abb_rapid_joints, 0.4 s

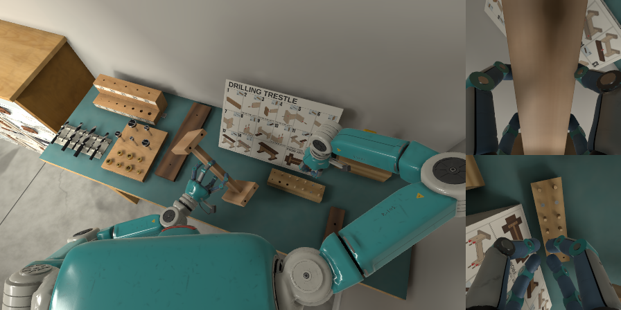R joints 92 86 -111 118 -86 60 126, 376 -391 167, -1 0 -100, -16 99 0, 15, tips 0 -15 122, 13 0 122, 0 14 122, -13 0 122. L joints 24 19 -69 112 -50 -43 79, 392 -64 178, 78 -62 -1, -5 -5 -100, 79, tips 0 48 123, 45 0 122, 0 -45 122, -48 0 122. Torso joints 570. Base. Camera 28 -166 1025, 44 4 -90, -4 -100 -7
T_ROB_R: MoveAbsJ [91.9,85.9,-111.3,117.6,-86.1,59.9,125.6], vmax, fine, tool0;
T_ROB_R: g_MoveTo 15.1;
T_ROB_R: Set_thumb [0.0,-14.6,122.5];
T_ROB_R: Set_index [13.0,0.0,122.0];
T_ROB_R: Set_middle [0.0,13.9,122.0];
T_ROB_R: Set_ring [-13.4,0.0,121.9];
T_ROB_L: MoveAbsJ [24.0,19.5,-69.3,112.4,-49.9,-43.1,79.4], vmax, fine, tool0;
T_ROB_L: g_MoveTo 79.0;
T_ROB_L: Set_thumb [0.0,47.5,122.6];
T_ROB_L: Set_index [45.0,0.0,122.3];
T_ROB_L: Set_middle [0.0,-44.9,122.4];
T_ROB_L: Set_ring [-47.8,0.0,122.5];
Set_torso [570.4];
Set_base [0.0,0.0,0.0];

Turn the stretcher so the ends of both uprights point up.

T_ROB_R: MoveAbsJ [86.2,78.4,-112.7,120.8,-96.1,54.1,129.2], vmax, fine, tool0;
T_ROB_R: g_MoveTo 19.7;
T_ROB_R: Set_thumb [0.0,-16.6,123.3];
T_ROB_R: Set_index [16.6,0.0,123.4];
T_ROB_R: Set_middle [0.0,16.5,123.3];
T_ROB_R: Set_ring [-17.0,0.0,123.3];
T_ROB_L: MoveAbsJ [18.2,16.8,-64.3,112.0,-49.3,-37.6,93.3], vmax, fine, tool0;
T_ROB_L: g_MoveTo 64.0;
T_ROB_L: Set_thumb [0.0,7.4,109.6];
T_ROB_L: Set_index [-13.9,-8.0,83.3];
T_ROB_L: Set_middle [7.0,14.9,84.4];
T_ROB_L: Set_ring [5.2,-5.0,96.5];
